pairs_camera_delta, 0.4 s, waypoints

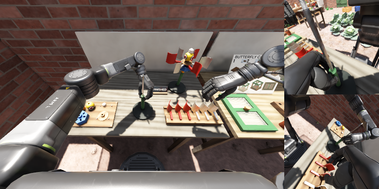R 336 20 451, 1 65 76, -100 -1 1, 34, tips 15 22 124, 21 72 125, 4 71 125, -12 72 122, -28 74 109. L 6 17 582, -22 84 49, -83 -43 36, 15, tips 16 -32 124, 22 -63 125, 4 -60 125, -13 -57 122, -28 -59 109. Base. Head 0 50. Camera 612, 0 -64 -77

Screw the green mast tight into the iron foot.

R: position x=-1 y=+0 z=+0 rotation rx=+0.1 ry=+0.0 rz=+0.0 grip=-1 thumb thumb_x=+0 thumb_y=+0 thumb_z=+0 index index_x=+0 index_y=-1 index_z=+0 middle middle_x=+0 middle_y=+0 middle_z=+0 ring ring_x=+0 ring_y=+1 ring_z=+0 little little_x=+0 little_y=+0 little_z=+0 | L: position x=-1 y=+0 z=-2 rotation rx=+0.0 ry=+0.7 rz=+1.5 grip=-14 thumb thumb_x=+0 thumb_y=-16 thumb_z=-5 index index_x=-1 index_y=+10 index_z=-4 middle middle_x=+0 middle_y=+3 middle_z=-1 ring ring_x=+0 ring_y=+0 ring_z=+0 little little_x=+0 little_y=+0 little_z=+0 | base forward=+0 left=+0 turn_left=+0.0
